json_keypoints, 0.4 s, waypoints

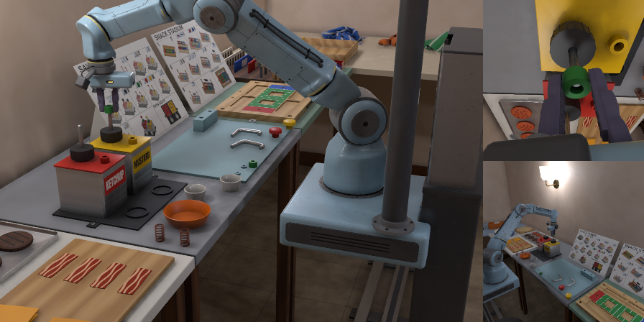R 671 108 207, 0 1 -100, -97 -26 0, 22. Base. Camera -178 1432 688, 32 -87 -38, -94 -34 -1
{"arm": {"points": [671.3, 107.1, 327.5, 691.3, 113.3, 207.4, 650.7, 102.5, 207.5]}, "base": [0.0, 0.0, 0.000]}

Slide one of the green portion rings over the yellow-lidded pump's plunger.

{"arm": {"points": [671.4, 107.5, 285.0, 680.9, 110.9, 165.0, 661.5, 105.7, 165.0]}, "base": [0.0, -0.1, 0.000]}
